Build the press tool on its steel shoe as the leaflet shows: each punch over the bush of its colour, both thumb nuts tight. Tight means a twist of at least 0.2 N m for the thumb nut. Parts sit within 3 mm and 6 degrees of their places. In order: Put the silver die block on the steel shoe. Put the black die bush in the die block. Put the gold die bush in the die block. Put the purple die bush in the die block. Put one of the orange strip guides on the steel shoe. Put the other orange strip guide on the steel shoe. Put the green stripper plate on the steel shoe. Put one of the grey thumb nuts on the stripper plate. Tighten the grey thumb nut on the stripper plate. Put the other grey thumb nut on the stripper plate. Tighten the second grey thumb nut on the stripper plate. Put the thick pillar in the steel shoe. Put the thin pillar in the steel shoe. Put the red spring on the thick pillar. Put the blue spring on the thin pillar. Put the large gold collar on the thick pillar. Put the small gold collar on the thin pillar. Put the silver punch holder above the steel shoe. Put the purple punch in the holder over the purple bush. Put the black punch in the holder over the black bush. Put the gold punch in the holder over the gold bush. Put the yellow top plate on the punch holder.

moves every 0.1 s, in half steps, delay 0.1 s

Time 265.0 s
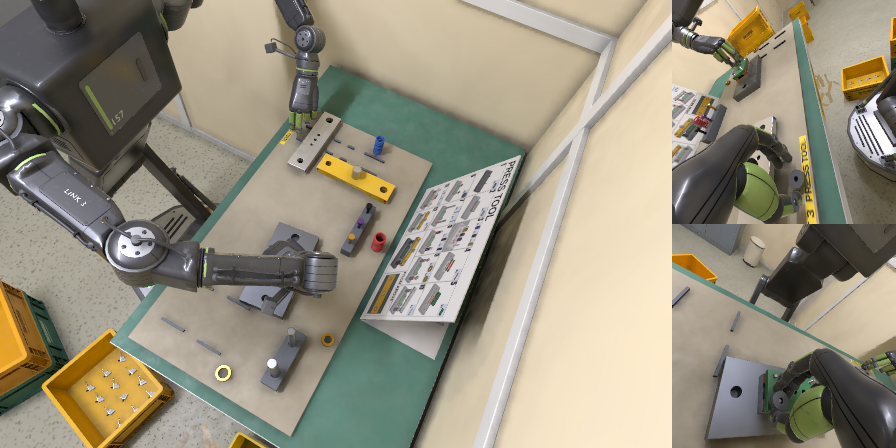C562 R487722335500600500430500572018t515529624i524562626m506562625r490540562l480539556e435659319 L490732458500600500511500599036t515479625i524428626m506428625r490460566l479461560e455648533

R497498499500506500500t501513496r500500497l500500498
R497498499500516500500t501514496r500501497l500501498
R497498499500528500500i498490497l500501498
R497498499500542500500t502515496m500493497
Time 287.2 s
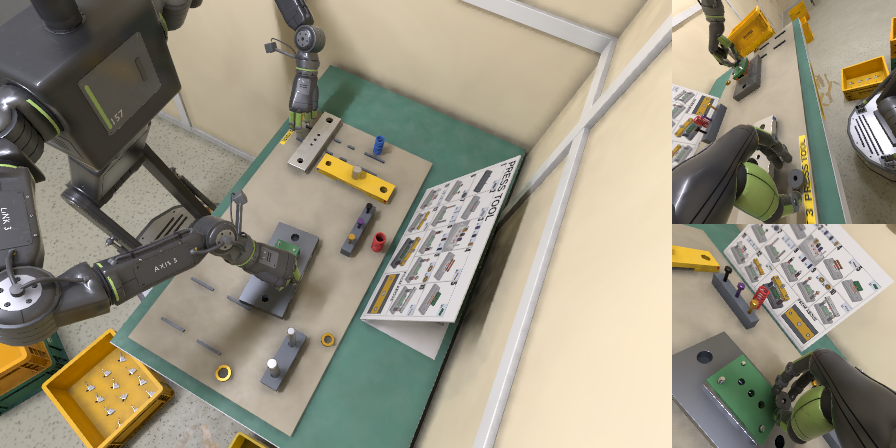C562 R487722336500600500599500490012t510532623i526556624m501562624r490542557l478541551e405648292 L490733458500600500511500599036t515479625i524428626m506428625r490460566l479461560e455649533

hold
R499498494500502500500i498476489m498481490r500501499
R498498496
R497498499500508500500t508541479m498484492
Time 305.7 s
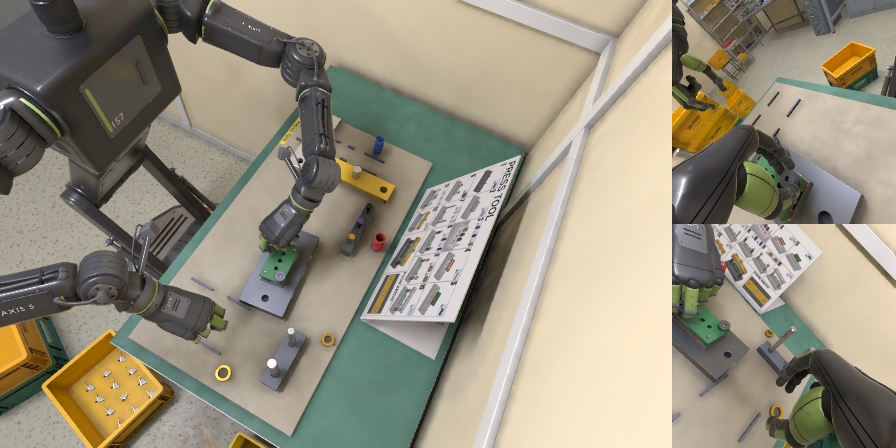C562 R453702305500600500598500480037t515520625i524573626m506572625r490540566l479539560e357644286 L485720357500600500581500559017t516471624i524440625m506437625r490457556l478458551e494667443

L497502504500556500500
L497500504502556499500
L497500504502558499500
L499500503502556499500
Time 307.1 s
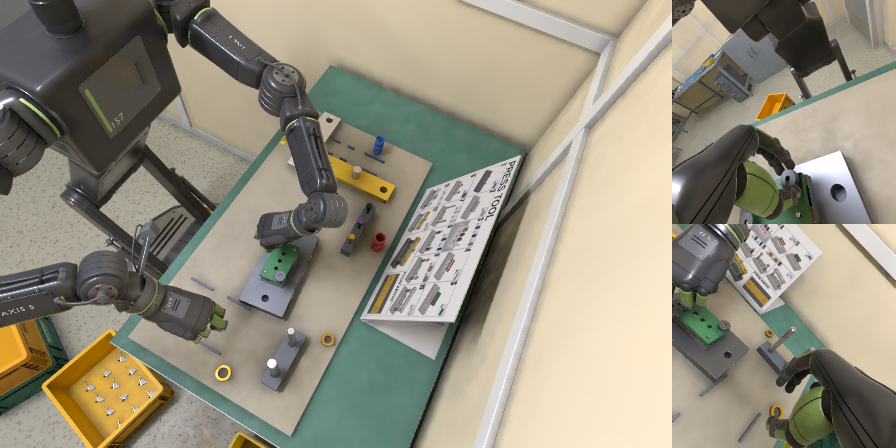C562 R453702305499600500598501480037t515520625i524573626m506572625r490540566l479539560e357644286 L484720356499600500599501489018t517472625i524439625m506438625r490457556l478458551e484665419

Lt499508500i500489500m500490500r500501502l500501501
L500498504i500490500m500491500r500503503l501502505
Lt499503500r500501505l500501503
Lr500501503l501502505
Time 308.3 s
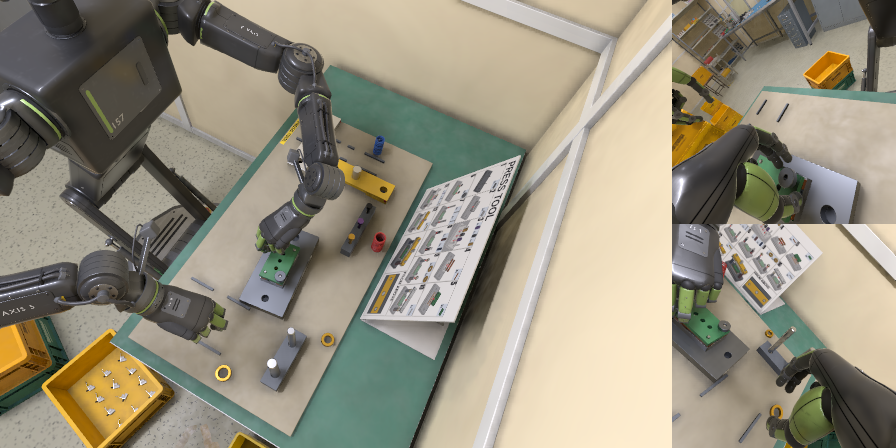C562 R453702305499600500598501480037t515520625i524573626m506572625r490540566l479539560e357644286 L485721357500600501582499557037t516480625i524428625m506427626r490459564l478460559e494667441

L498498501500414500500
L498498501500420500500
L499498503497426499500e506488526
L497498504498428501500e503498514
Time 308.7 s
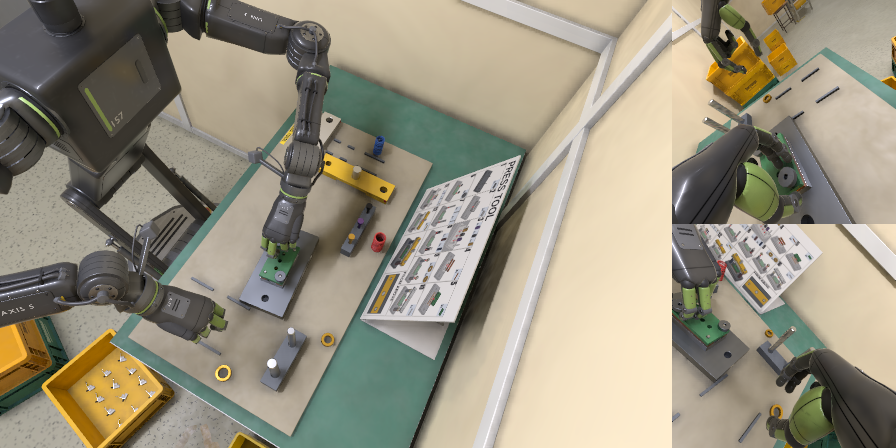C562 R453702305499600500598501480037t515520625i524573626m506572625r490540566l479539560e357644286 L485721357500600501531499595037t516480625i524428625m506427626r490459566l479461560e497663453

L496496502500426500500e500506500
L500496500500422500500e496512488
L500498500500414500500
L500496500499410498500
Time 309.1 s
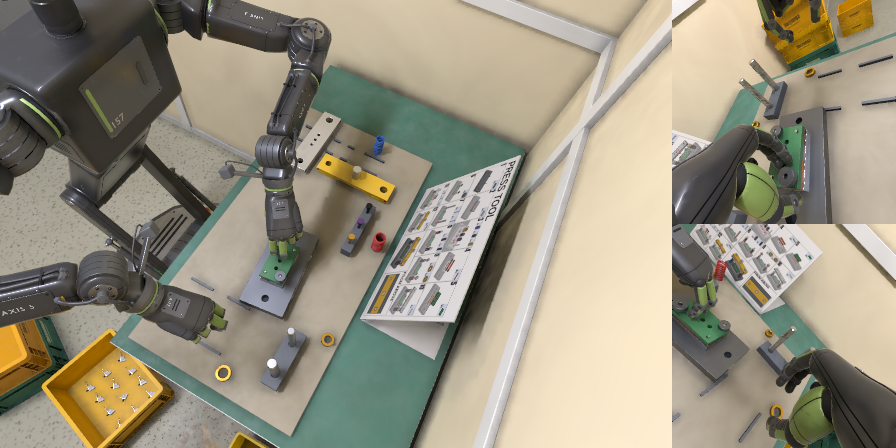C562 R453702305499600500598501480037t515520625i524573626m506572625r490540566l479539560e357644286 L484721357500600501475499597037t516480625i524428625m506427626r490459566l479461560e497664454

L498498501499408498500
L498498501500406500500e481522429
L499498503502406499500e474518421
L500498504502416499500e471518427
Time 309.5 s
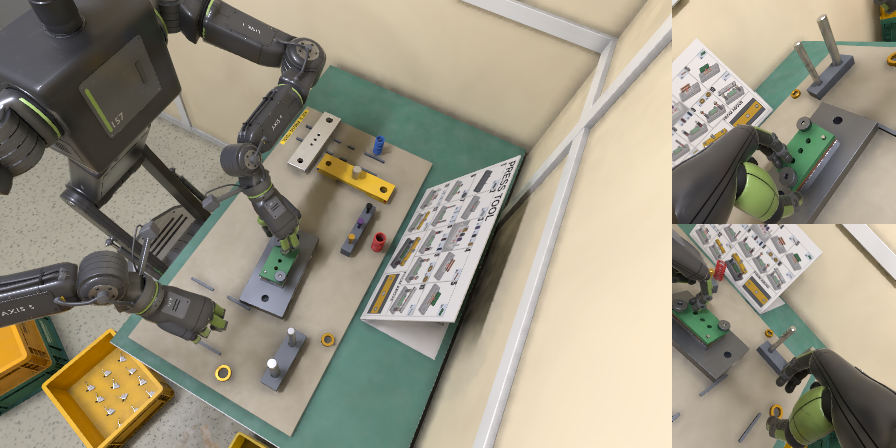C562 R453702305499600500598501480037t515520625i524573626m506572625r490540566l479539560e357644286 L484721356499600499419500559037t516480625i524428625m506427626r490459566l479461560e493670443

L499498503502434499500e473514442
L500500504502456499500
hold
hold
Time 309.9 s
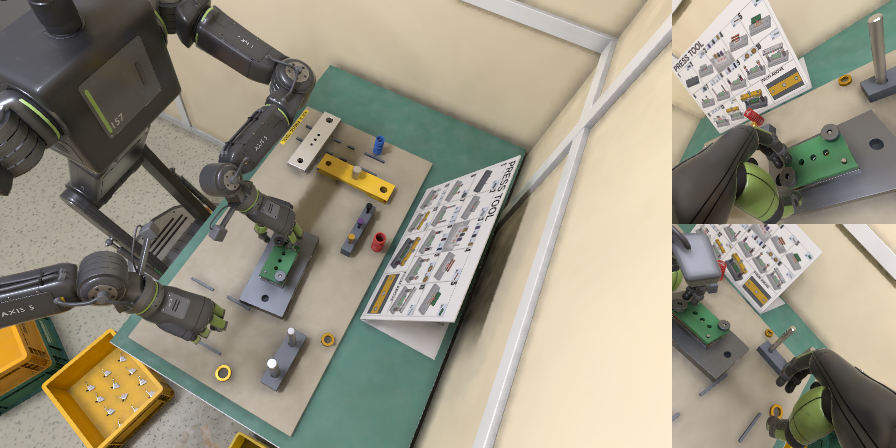C562 R453702305499600500598501480037t515520625i524573626m506572625r490540566l479539560e357644286 L484720356500600499401500513037t516480625i524428625m506427626r490459566l479461560e488673432

hold
hold
hold
L498500501
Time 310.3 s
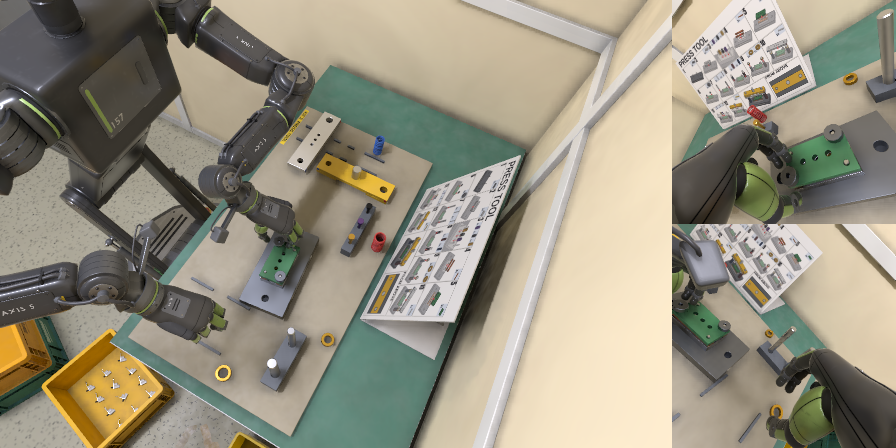C562 R453702305499600500598501480037t515520625i524573626m506572625r490540566l479539560e357644286 L484721357500600500401500511037t516480625i524428625m506427626r490459566l479461560e488673431

L498502501
L499502503
hold
hold
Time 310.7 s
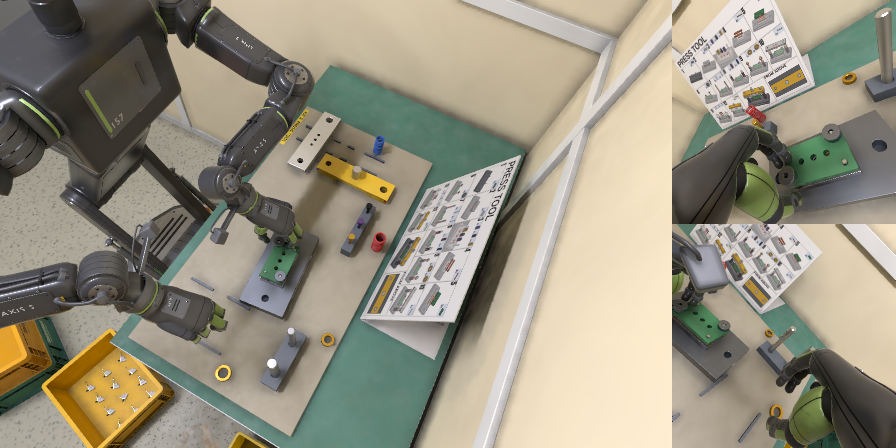C562 R453702305499600500598501480037t515520625i524573626m506572625r490540566l479539560e357644286 L484721357500600500401500511037t516480625i524428625m506427626r490459566l479461560e488673431

hold
hold
hold
L498498505
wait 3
Lt499495500i500504500m500506500
hold
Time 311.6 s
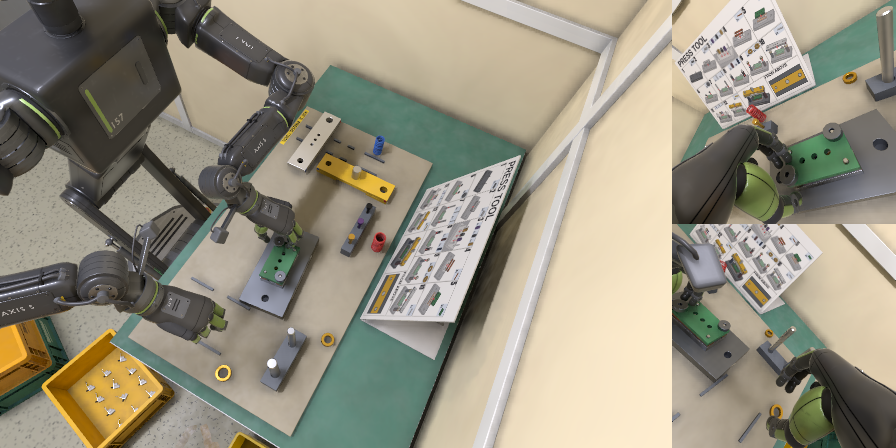C562 R453702305499600500598501480037t515520625i524573626m506572625r490540566l479539560e357644286 L484721357500600500401500511037t516480625i524428625m506427626r490459566l479461560e488673431

Lt500495500i500504501m500506500
Lt500495500i500504501m500506500
Lt500495500i500505500m500506500
Lt500495500i500508500m500506500
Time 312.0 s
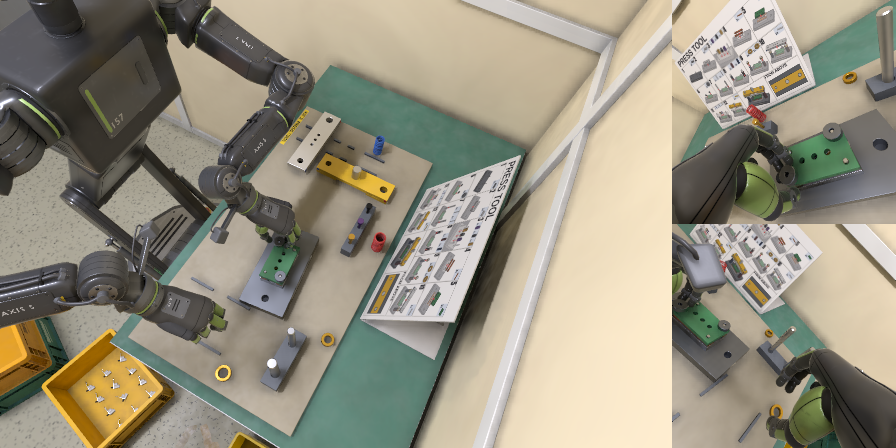C562 R453702305499600500598501480037t515520625i524573626m506572625r490540566l479539560e357644286 L484721357500600500401500511025t515474625i524432626m506435626r490459566l479461560e488673431

Lt500495500i500503499m500501499
Lt500497499i499503499m500503498
Lt501491497i498506498m500506497r500500499l500499498
Lt501488496i498508498m500508497r500500497l500500497
Ll501500497
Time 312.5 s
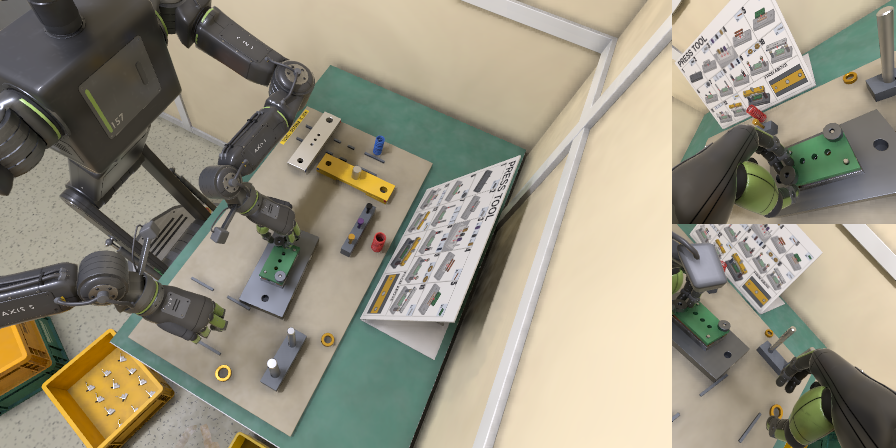C562 R453702305499600500598501480037t515520625i524573626m506572625r490540566l479539560e357644286 L484721357500600500401500511018t515470624i524435626m506437626r490459565l479461559e488673431

Lt501488496i499509497m500508497r500500497l501500497
Lr500500497
Lt501487496l500500498
Lt501485496i498509498m500509497r500500497l500500498
Lt501484495i498510497l500500498
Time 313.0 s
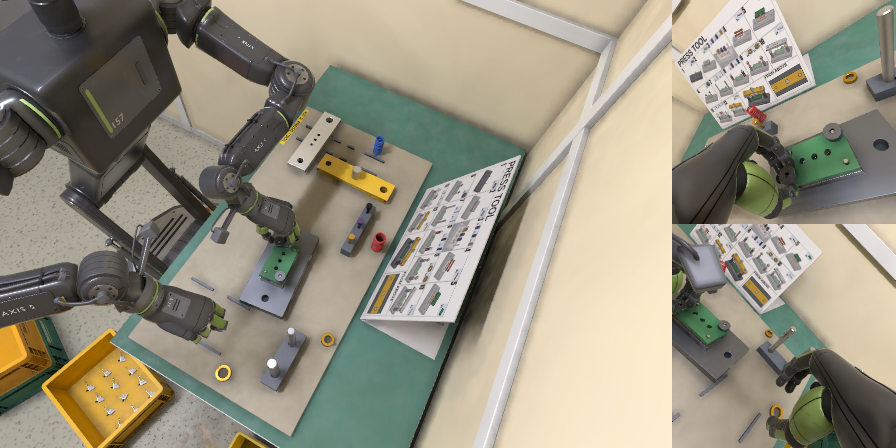C562 R453702305499600500598501480037t515520625i524573626m506572625r490540566l479539560e357644286 L484721357500600500401500511017t515469624i524436626m506438625r490460560l479461554e488673431

L499498503r500499497l500499498
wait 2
Lr500499499l500499499
hold
L499498503500506500500
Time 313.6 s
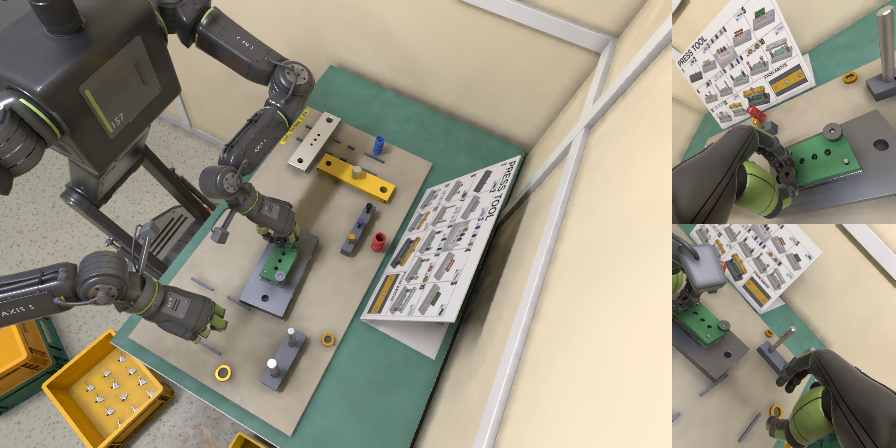C562 R453702305499600500598501480037t515520625i524573626m506572625r490540566l479539560e357644286 L484721357500600500401500511017t515469624i524436626m506438626r490458557l479459552e488673431

L499498503500518500500r499499499l500499499
L499498503500534500500
L499498503500548500500
L499498503500556500500
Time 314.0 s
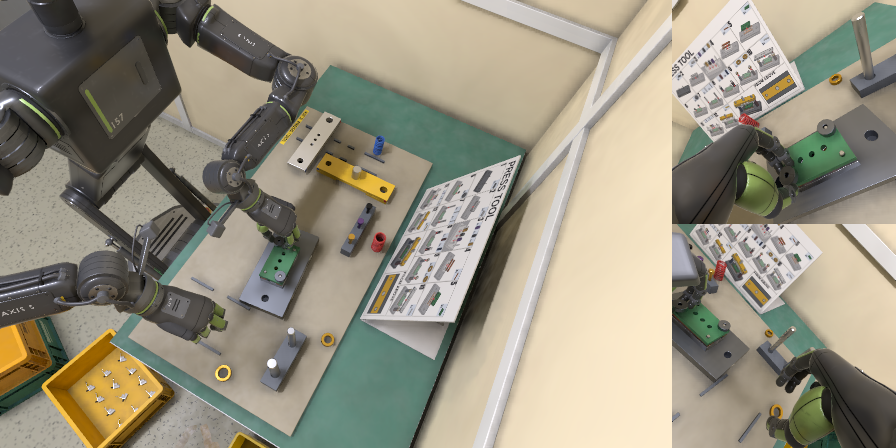C562 R453702305499600500598501480037t515520625i524573626m506572625r490540566l479539560e357644286 L484721357501600500404500529017t515469624i524436626m506438626r490457556l478458551e490673434

L497500504498558501500e519482548
L497500504498558501500
L497500504501558502500
L496500504501558502500
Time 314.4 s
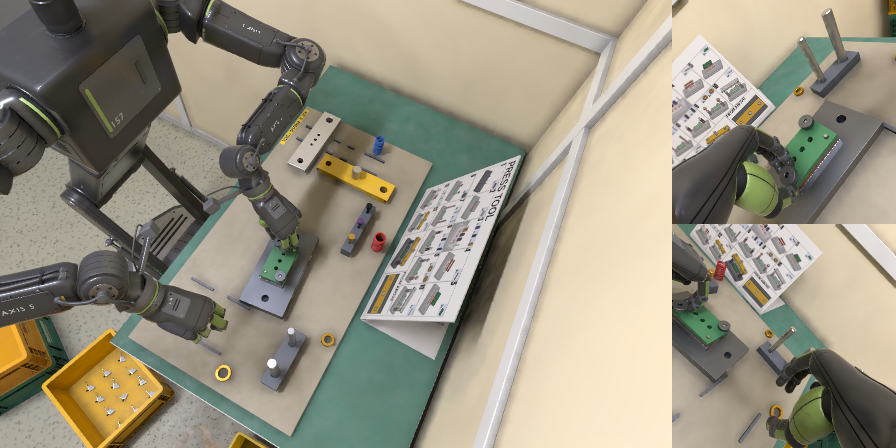C562 R453702305499600500598501480037t515520625i524573626m506572625r490540566l479539560e357644286 L485722357501600500426500567017t515469624i524436626m506438626r490457556l478458551e494669445

L495498503498560501500
L495500503498560501500
L496500504501558502500e507478523
L496500504501558502500e508474516
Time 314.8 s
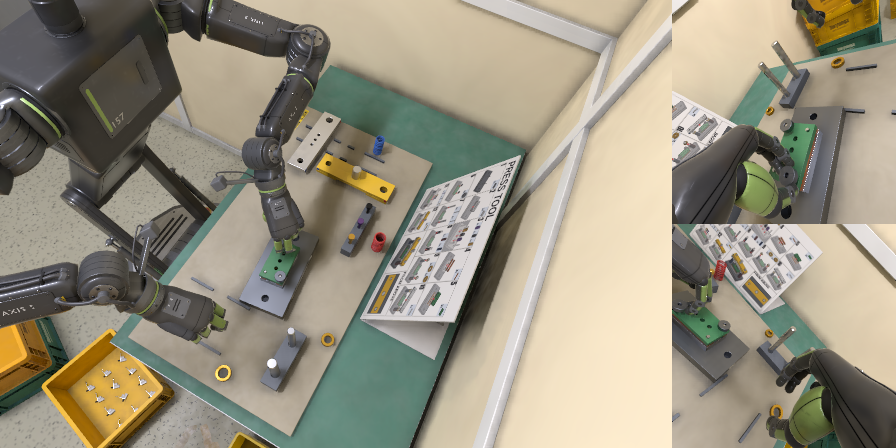C562 R453702305499600500598501480037t515520625i524573626m506572625r490540566l479539560e357644286 L485722357501600500463500593017t515469624i524436626m506438626r490457556l478458551e496666453

L496500504499558503500
L496498504499560503500
L496500504500560500500
L496500504500558500500
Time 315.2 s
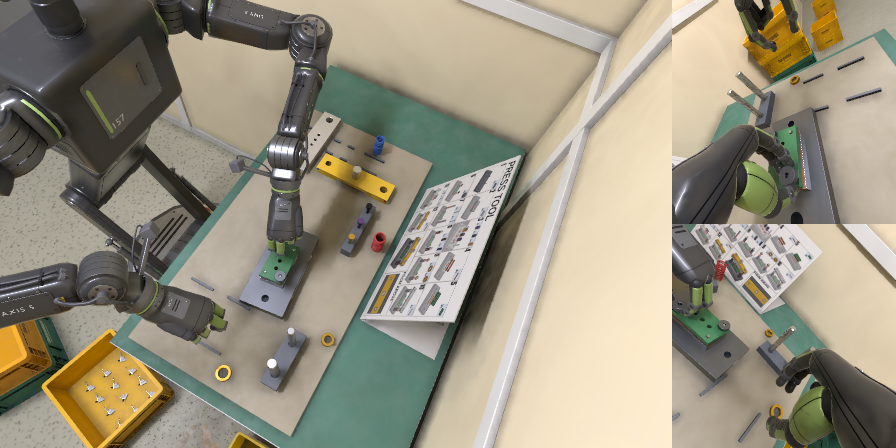C562 R453702305499600500598501480037t515520625i524573626m506572625r490540566l479539560e356645286 L485721357500600500507500600017t514469624i524436625m506437626r490457556l478458551e497662456

L496500504501558502500
L496500504501560502500
L494498505501560502500
L494498505503560501500
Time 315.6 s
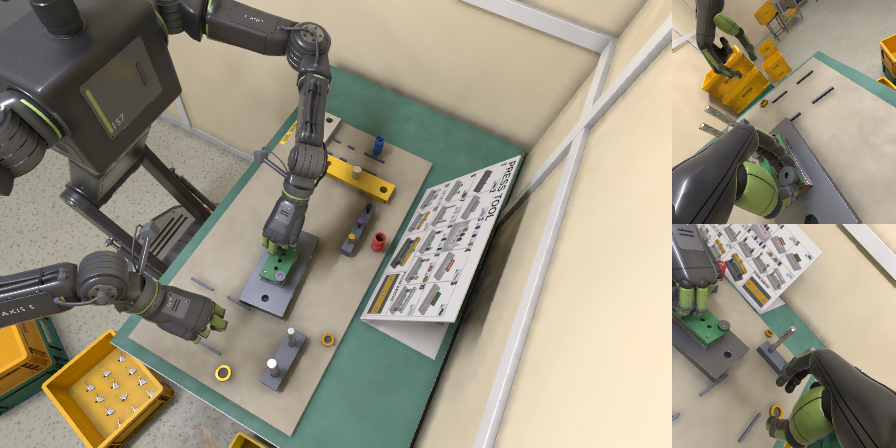C562 R453702305499600500598501480037t515520625i524573626m506572625r490540566l479539560e356645286 L485721357500600499549501587017t514469624i524436625m506437626r490457556l478458551e496664452

L496500504503560501500t503485495i499509497m499510495
L496500504501560502500
L495500507501560502500e483498439
L496498506503560501500t503484495i498508498m500508497
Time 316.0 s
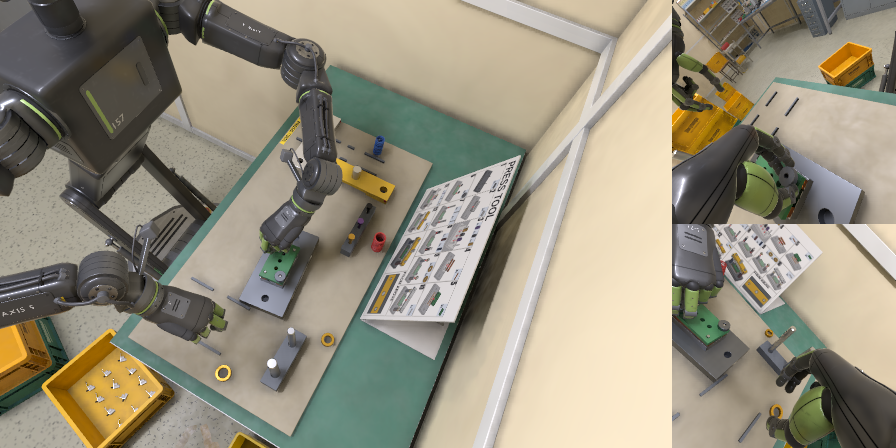C562 R453702305499600500598501480037t515520625i524573626m506572625r490540566l479539560e357645286 L485722356500600499582501557016t515470624i524437625m505439625r490457556l478458551e494667443

L496498506502560499500
L496498506502560499500
L497498508502560499500
L497498508503552501500
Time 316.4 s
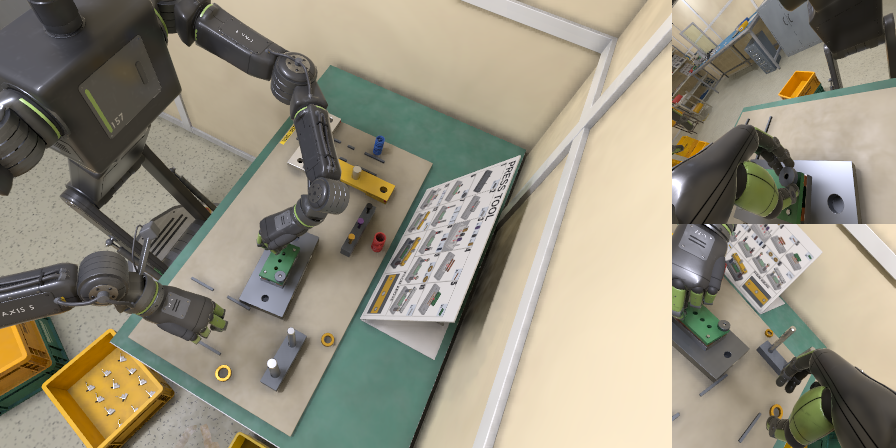C562 R453702305499600500598501480037t515520625i524573626m506572625r490540566l479539560e357644286 L485722356500600499599500516017t515470624i524437625m505439625r490457556l478458551e489666430

L497498508503540501500
L497498508502526499500
L497498508502512499500
hold
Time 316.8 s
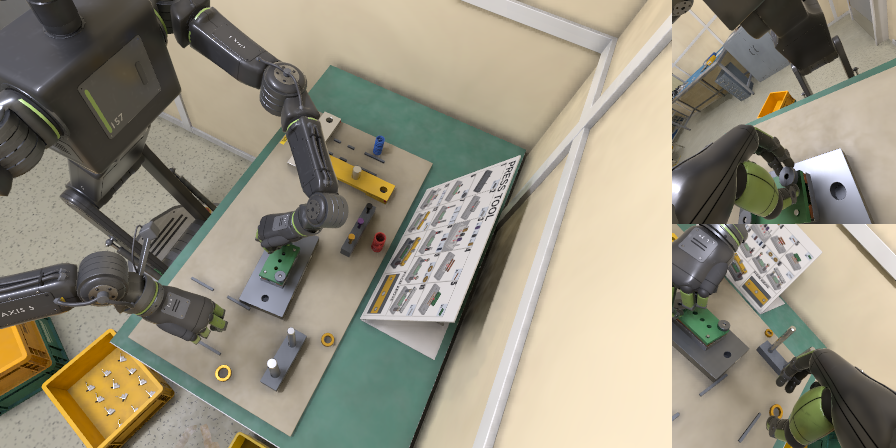C562 R453702305499600500598501480037t515520625i524573626m506572625r490540566l479539560e357644286 L485722356499600499599500490016t516470624i524437625m505439625r490457556l478458551e485665420

hold
Lt501487497i499506499m500505498
Lt500496499i500502499m500502499
Lt500501500i500499500m500499500
Lt500503500i500497500m500497500
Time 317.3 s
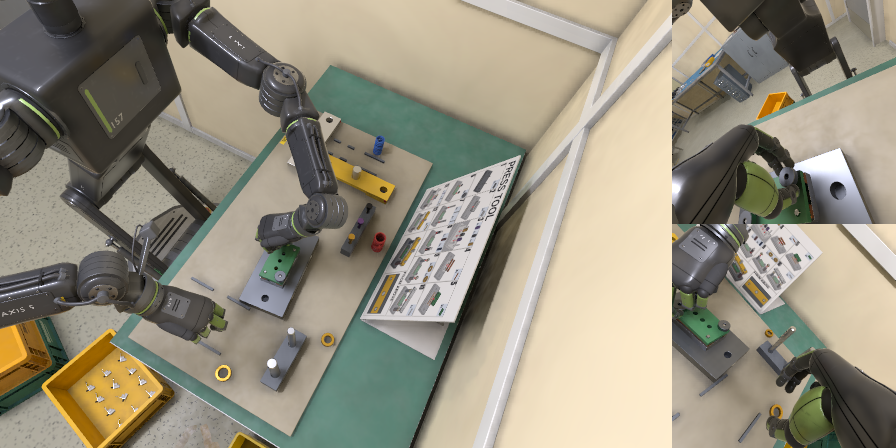C562 R453702305499600500598501480037t515520625i524573626m506572625r490540566l479539560e357644286 L485721356499600499599500489017t515471624i524437626m505439625r490457556l478458551e484664419

Lt501504500i500495500m500495500
Lt501509500i500491500m500488500r500500503l500502504
Lt500506500m501490500r500501504l500501503
Lm501495500r500502507l501502506
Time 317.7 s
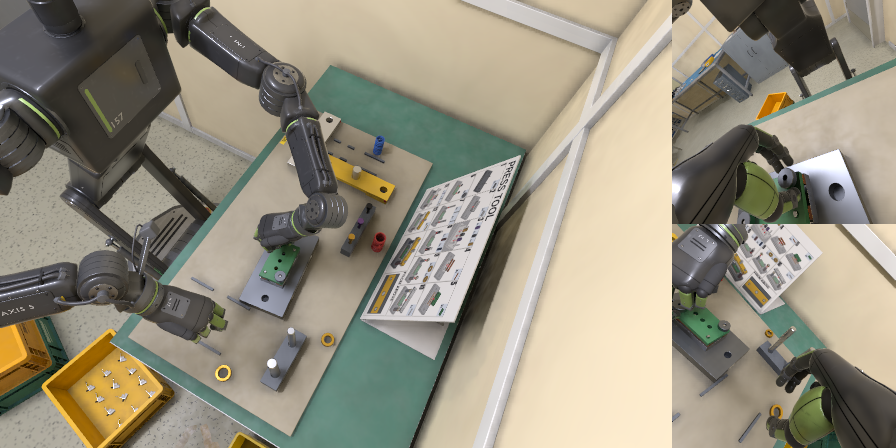C562 R453702305499600500598501480037t515520625i524573626m506572625r490540566l479539560e357644286 L485722357499600500599500489029t516476624i524431625m505432625r490458557l478459551e484665420

Lr500501504l501500503
Lr500499503l500500503
L497498504500498500500t500499500r500500502l500500502
L499498503500482500500r500500502
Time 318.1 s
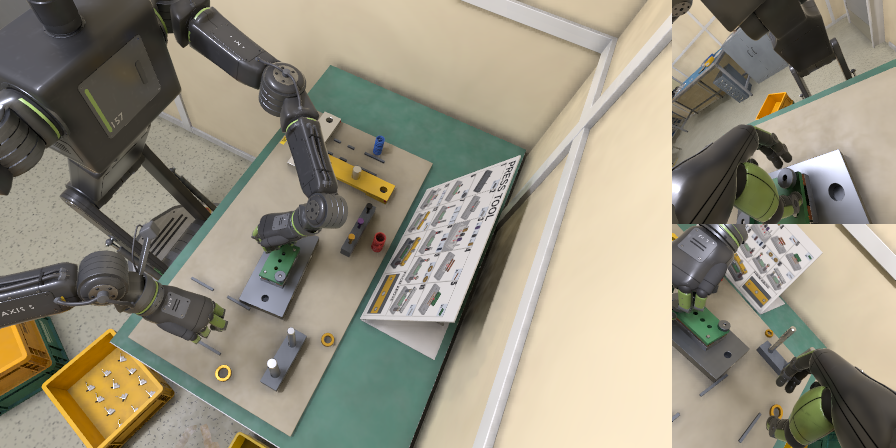C562 R453702305499600500598501480037t515520625i524573626m506572625r490540566l479539560e357644286 L485722357500600500599500489038t515480624i524427626m506427625r490459563l478460557e484665419

L499498503500460500500e523502538
L500498504500436500500r500501501l500500501
L498498505500418500500
L498498505500408500500r500501501
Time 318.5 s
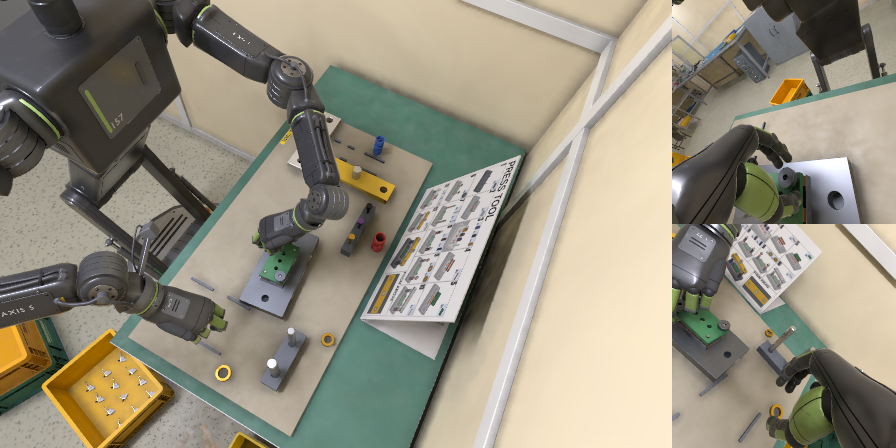C562 R453702305499600500598501480037t515520625i524573626m506572625r490540566l479539560e357644286 L485722356500600500598500518037t515479624i524427626m506427625r490459565l478460558e489666428

L500496504497406499500l501501501e529498590
L499496503497410499500e524486580
L497496504498412501500e518480563
L497498504500418500500
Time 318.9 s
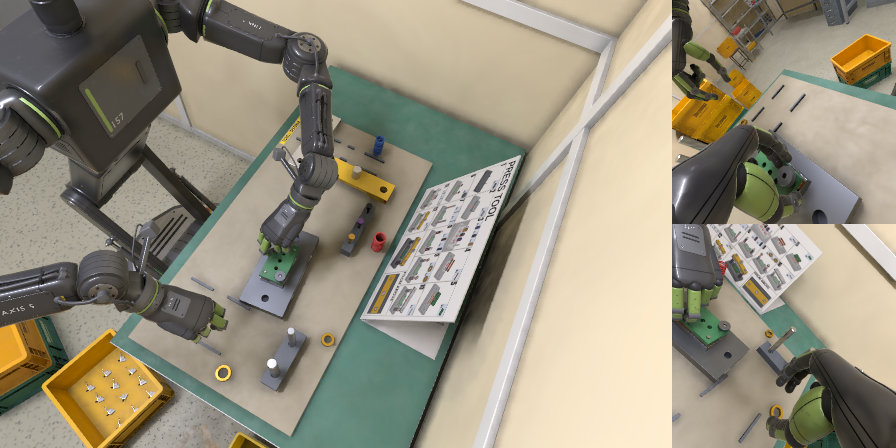C562 R453702305499600500598501480037t515520625i524573626m506572625r490540566l479539560e357644286 L485722357501600501565499576037t515479624i524427626m506427625r490460566l479461560e495665447

L498496501498426501500
L496500502498428501500e503488521
L497498504500428500500e500500509
L499498503500430500500
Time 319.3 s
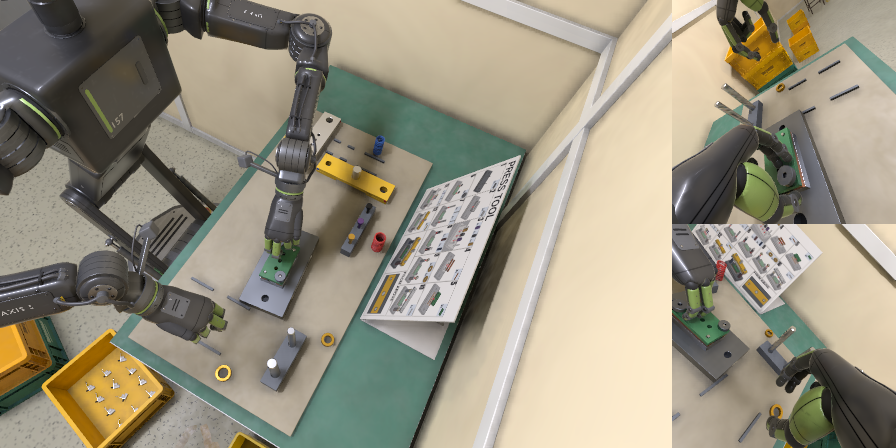C562 R453702305499600500598501480037t515520625i524573626m506572625r490540566l479539560e357644286 L485722357500600500512499599037t515479624i524427626m506427625r490460566l479461560e497661455

L501498502500424500500
L500498500500414500500
L497498499499408498500
L498496501499406498500e484522436
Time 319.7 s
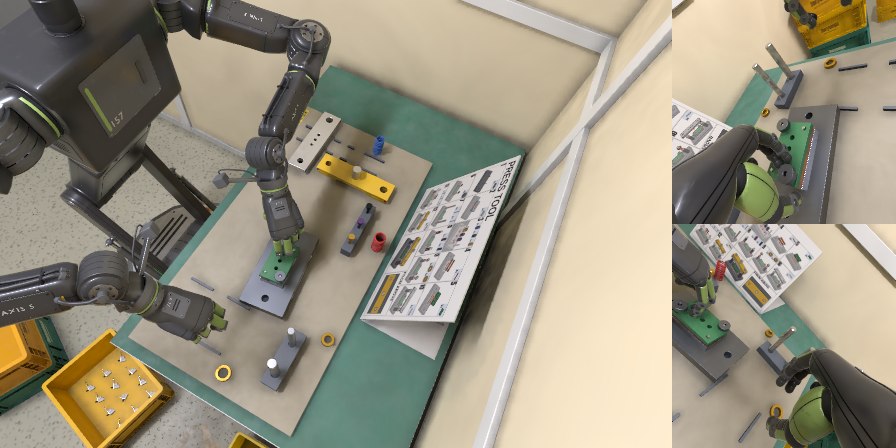C562 R453702305499600500598501480037t515520625i524573626m506572625r490540566l479539560e357644286 L484722357499600501455499589037t515479624i524427626m506427625r490460566l479461560e496665452

L501498502499406498500e480518427
L501498502502408499500e473520422
L499498503502422499500e473520431
L499498503502440499500e475514445
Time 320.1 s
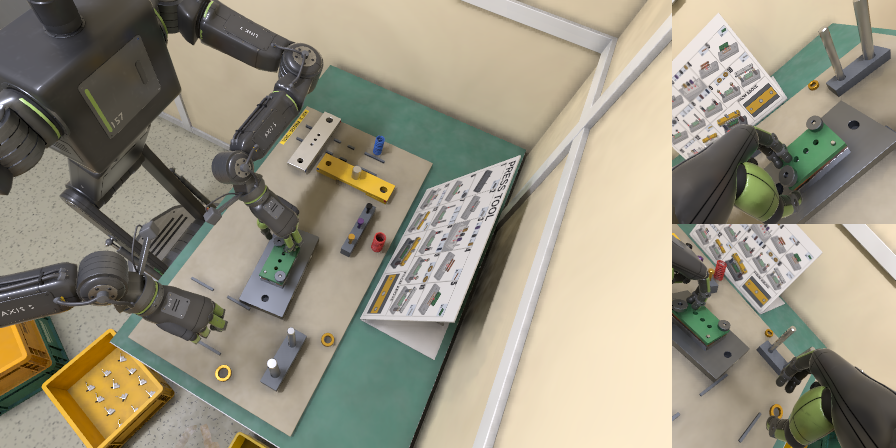C562 R453702305499600500598501480037t515520625i524573626m506572625r490540566l479539560e357644286 L484722357500600499408500539037t515479624i524427626m506427625r490460566l479461560e492670438

L497498504503464501500
hold
hold
hold
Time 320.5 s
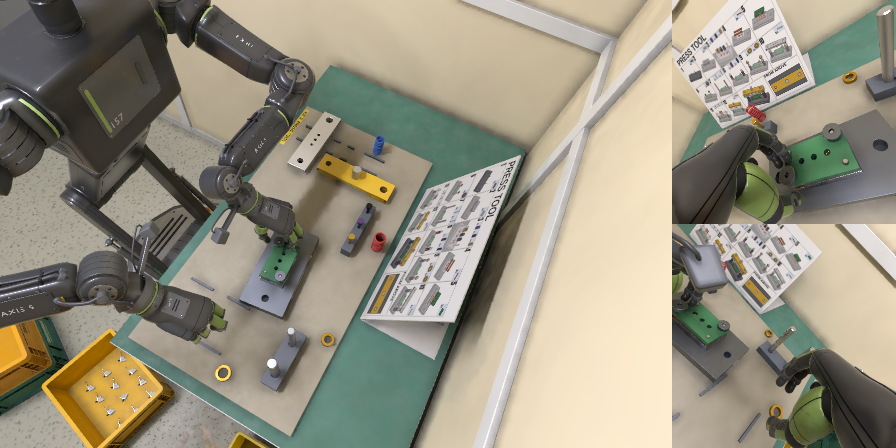C562 R453702305499600500598501480037t515520625i524573626m506572625r490540566l479539560e357644286 L484722357500600500401500511037t515479624i524427626m506427625r490460566l479461560e489672431

Lt500498500i500503500m500502500
Lt500495500i500506500m500505500
Lm500505500
Lt499496500i500506500m500505500
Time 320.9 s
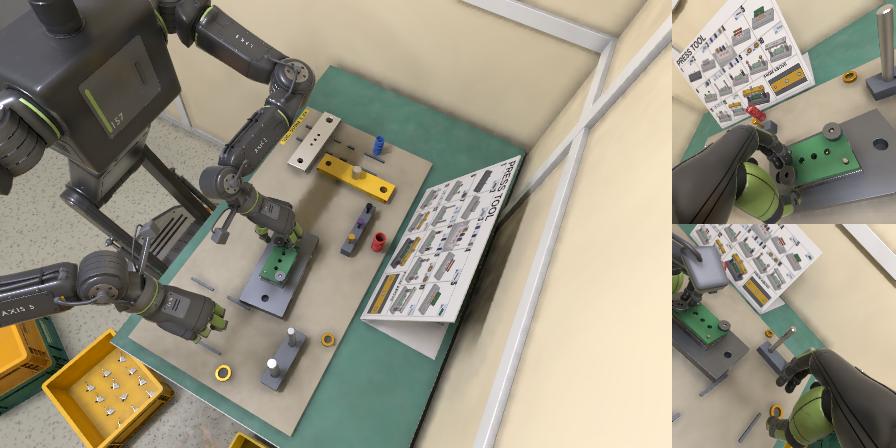C562 R453702305499600500598501480037t515520625i524573626m506572625r490540566l479539560e357644286 L484722357500600501401500511032t516477624i524430626m506429625r490460566l479461560e489672431

Lt499496500i500506500m500505500
Li500506500m500505500
Lt500496500i500500499m500505500
Lt500496500m500505500
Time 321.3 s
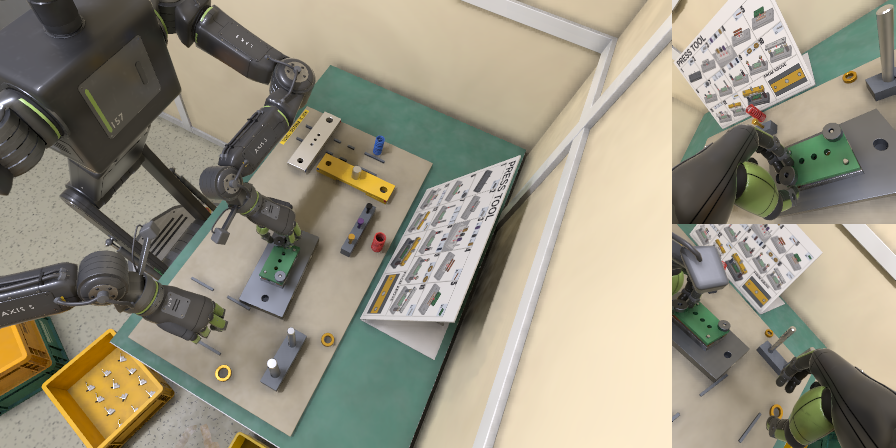C562 R453702305499600500598501480037t515520625i524573626m506572625r490540566l479539560e357644286 L484722357500600501401500511021t515472624i524435626m506435625r490460566l479461560e489671431

Lt501496499i499506499m500502499
Lt501491497i499510498m500504497r500499498l500500498
Lt501489497i499510498m500506497r500500497
Lt501488496i498510497r500500497l501500497
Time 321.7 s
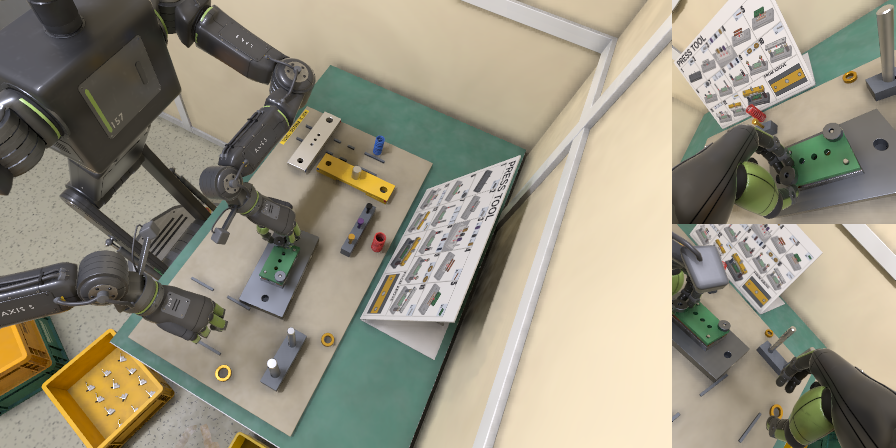C562 R453702305499600500598501480037t515520625i524573626m506572625r490540566l479539560e357644286 L484722357500600501401500511018t515470624i524436626m506437625r490460565l479461559e489671431

Lt501490497i498508498m500505498r500500497
L497498504500508500500r500500497l501499497
L497498504500520500500t501489497i499509498r500500497
L497498504498536501500t501487496i499510497m500506497r500500497l500500498
L499498503498552501500t501485496i498511497m500507497r500499497l500500498
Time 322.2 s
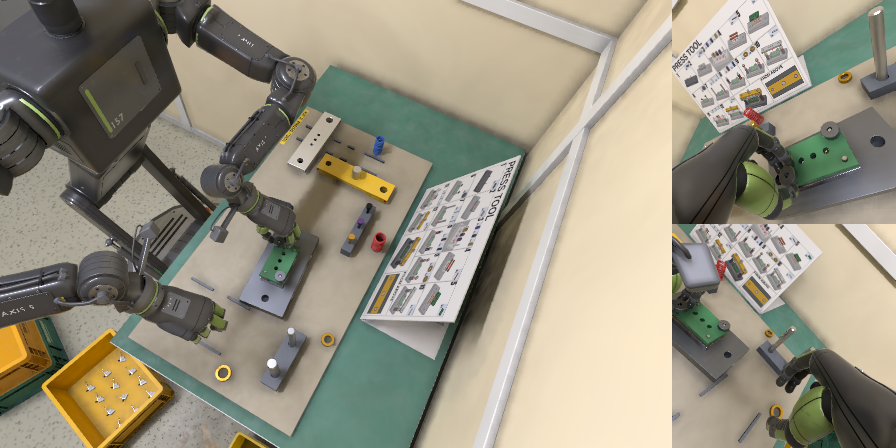C562 R453702305499600500598501480037t515520625i524573626m506572625r490540566l479539560e357644286 L484722357500600501402500518018t515470624i524436626m506437625r490460561l479460555e489671433

L497498504500558500500l500500498
L497498504500558500500r500499498l500499498e519482547
L497498504500560500500r500499498e519480547
L497498504498560501500e515482544
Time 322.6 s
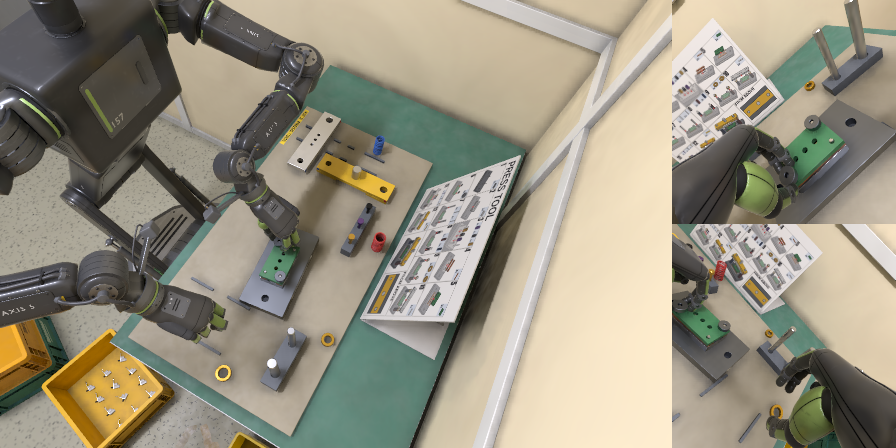C562 R453702305499600500598501480037t515520625i524573626m506572625r490540566l479539560e357644286 L485722357500600501417500556017t515469624i524436626m506437625r490459558l479460552e493668442

L497498504498560501500
L497498504500560500500r500499499l500499499
L497498504500558500500
L497498504499558503500
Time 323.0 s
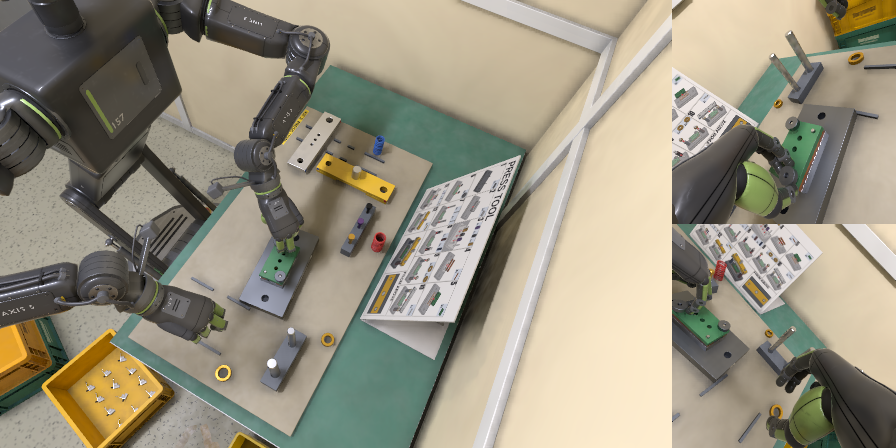C562 R453702305499600500598501480037t515520625i524573626m506572625r490540566l479539560e357644286 L485722357501600500450500587017t515469624i524437626m506437625r490458556l479459551e496665451

L497498504499560503500
L497498504500560500500
L496498504500558500500
L496498506501558502500
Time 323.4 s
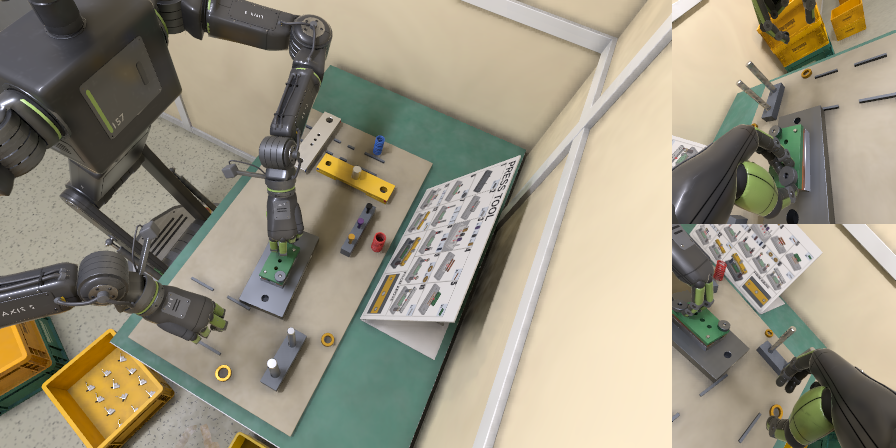C562 R453702305499600500598501480037t515520625i524573626m506572625r490540566l479539560e357644286 L485722357501600500493500600017t514469624i524437626m506437625r490458556l478459551e497661455

L498498505501560502500
L498498505498560501500
L496498506498560501500
L496498506501560502500
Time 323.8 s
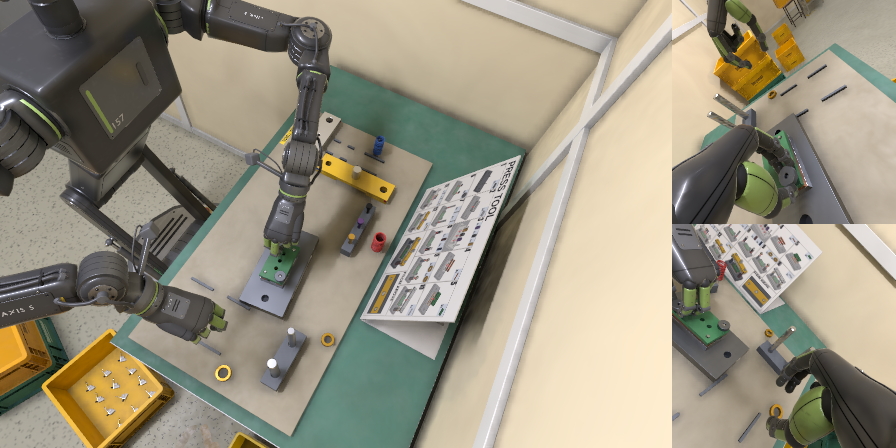C562 R453702305499600500598501480037t515520625i524573626m506572625r490540566l479539560e356644286 L485722357500600500536500593017t514469624i524437626m506437625r490458556l478459551e497663453

L498498505503558501500e490510456
L496498506502558499500e489504450
L496498506500560500500e486506444
L496498506501560502500e483504439
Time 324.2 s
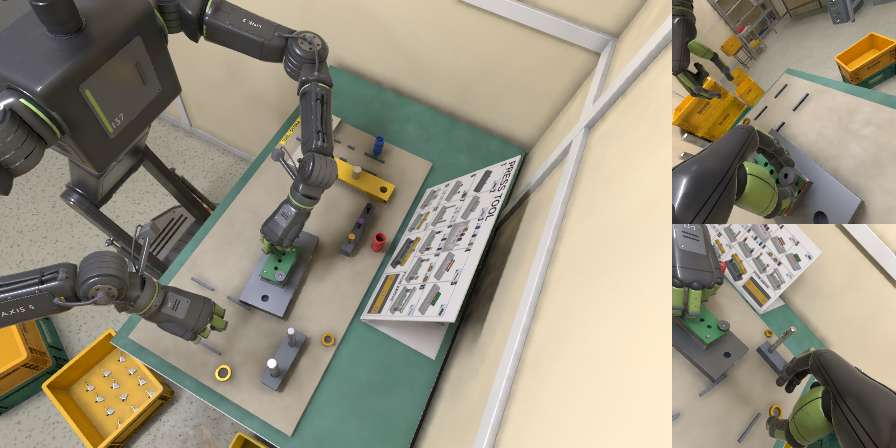C562 R453702305500600500598501480037t515520625i524573626m506572625r490540566l479539560e357644286 L485722357501600500573500569017t514469624i524437626m506437625r490458556l478459551e495665445

L496498506503560501500t504485495r499499500
L496498506502560499500
L496498506502560499500
L499498507503560501500
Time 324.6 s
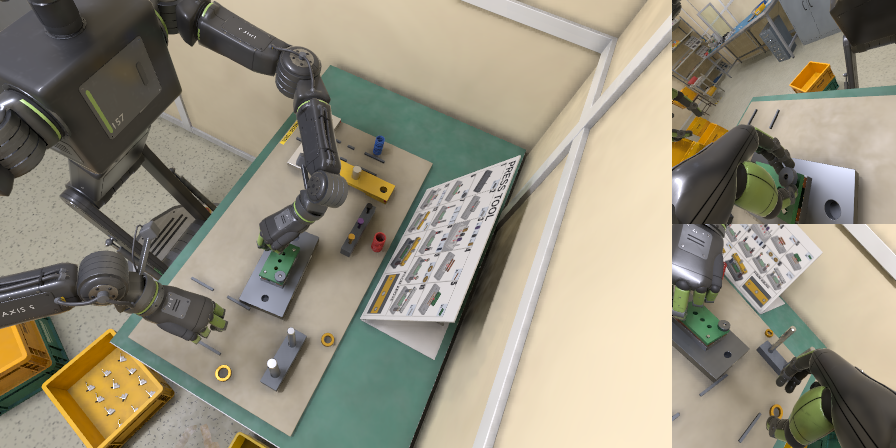C562 R453702305499600500598501480037t515520625i524573626m506572625r490540566l479539560e357644286 L485722356500600499595500530017t514470624i524438626m506438625r490457556l478459551e491666433

L499498507503550501500
L497498508502538499500
L497498508502522499500
L499498507502508499500
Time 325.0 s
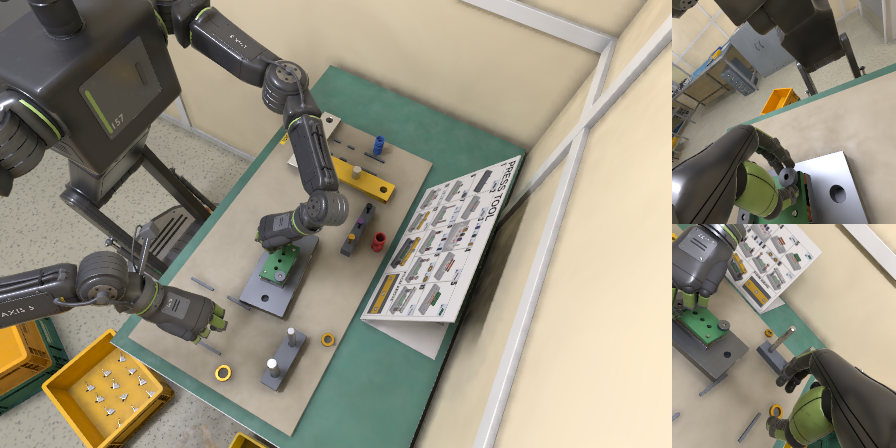C562 R453702305499600500598501480037t515520625i524573626m506572625r490540566l479539560e357644286 L485722356499600499600500493017t514471624i524438626m506438625r490457556l478459551e485665421

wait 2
Lt502489497i499505498m500504499
Lt501497500i500501500m500501500
Lt500502500i500498500m500499500
Lt500503500i500497500m500496500
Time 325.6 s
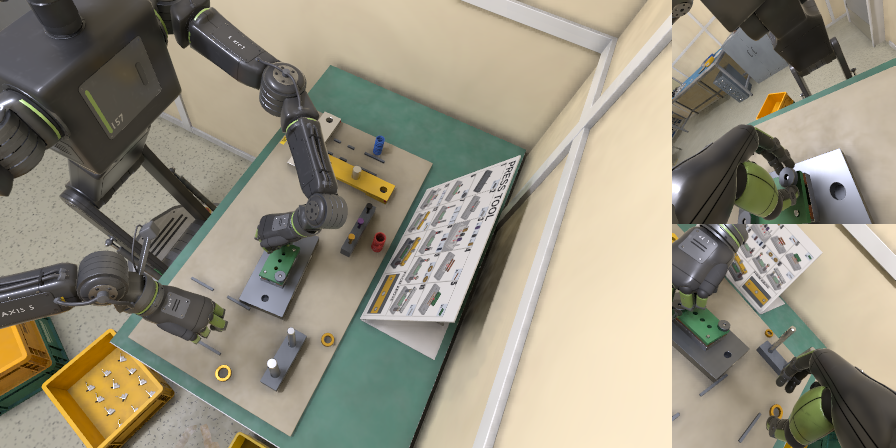C562 R453702305499600500598501480037t515520625i524573626m506572625r490540566l479539560e357644286 L485722356500600499599500489019t514472624i524438626m506438625r490457556l478459551e484664419

Lt500506500i500491500m500493500r500501501l500500501
Lt501509500i500490500m500490500r500502504l500501503
Lt501505500r500501503
Lm500497500r500501506l501502505
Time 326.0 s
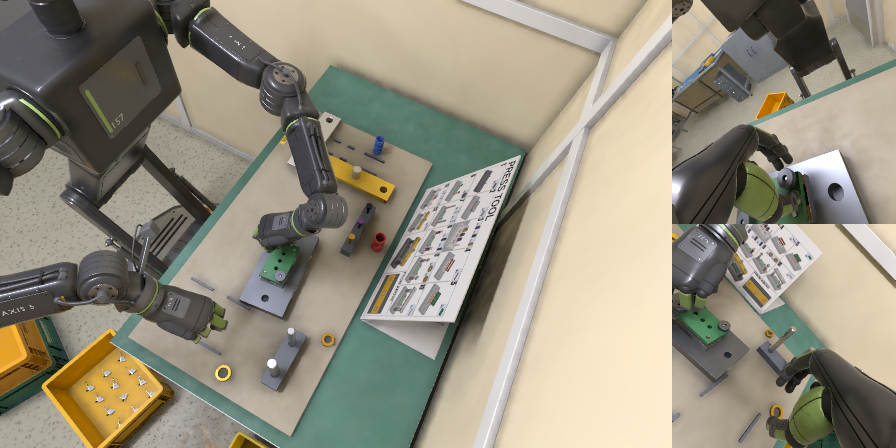C562 R453702305499600500598501480037t515520625i524573626m506572625r490540566l479539560e357644286 L485722357500600500599500489036t515479624i524428626m506429625r490459558l478459553e484664420

Lt500499500l500500503
Li500500499r500500504l500500503
L497498504500496500500r500500502
L498498505500478500500r500500502l501500502e512498521
